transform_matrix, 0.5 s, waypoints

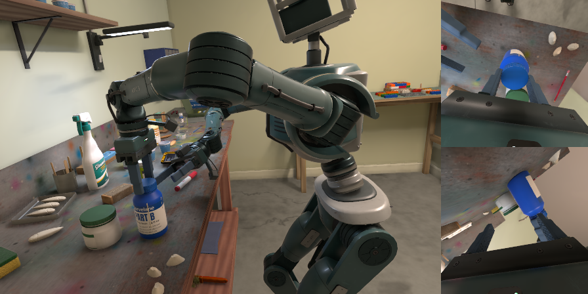R 456 113 94, 55 80 -23, -73 60 33, 92. L 473 226 133, 0 1 -100, 9 100 1, 51. Base. Camera 221 816 392, 10 -95 -29, -99 -8 -10
right matrix: -0.406 -0.729 0.551 0.456 0.014 0.598 0.801 0.113 -0.914 0.333 -0.233 0.094; gripper: 0.092
left matrix: -0.996 0.092 -0.004 0.473 0.092 0.996 0.012 0.226 0.005 0.011 -1.000 0.133; gripper: 0.051
base: 0.000 0.000 0.000

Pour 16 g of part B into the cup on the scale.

right matrix: -0.112 -0.913 0.392 0.450 -0.227 0.408 0.885 0.171 -0.968 0.010 -0.252 0.088
left matrix: -0.996 0.092 -0.003 0.473 0.092 0.996 0.011 0.226 0.004 0.011 -1.000 0.134; gripper: 0.047
